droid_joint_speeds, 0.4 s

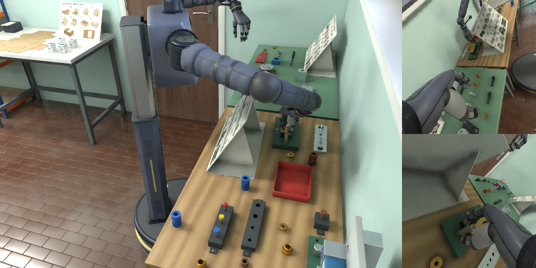R joints 84 52 -114 87 134 -50 -90, 487 -221 886, 1 4 -100, -15 99 4, 24, tips 15 27 124, 24 66 126, 7 67 126, -10 40 62, -22 40 57. L joints 103 90 -98 103 123 -75 -60, 418 400 1093, 0 0 -100, -33 94 0, 57, tips 15 -11 124, 24 -82 125, 6 -83 126, -10 -40 66, -21 -40 59. Torso joints 759. Base. Camera -6 -1329 1672, 9 82 -56, 99 -13 -4

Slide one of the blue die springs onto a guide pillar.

[0.05, 0.03, 0.01, 0.04, -0.02, -0.03, 0.05, 0.75, 0.000, 0.000, 0.000, 0.000, 0.000, 0.000, 0.000, 0.000, 0.000, 0.000, -0.001, 0.006, 0.002, 0.000, 0.003, 0.00, 0.00, 0.00, 0.00, 0.00, 0.00, 0.00, 0.41, 0.000, 0.000, 0.000, 0.000, 0.000, 0.000, 0.000, 0.000, 0.000, 0.000, 0.000, 0.000, 0.000, 0.000, 0.000, 0.000, 0.000, 0.000, 0.000]
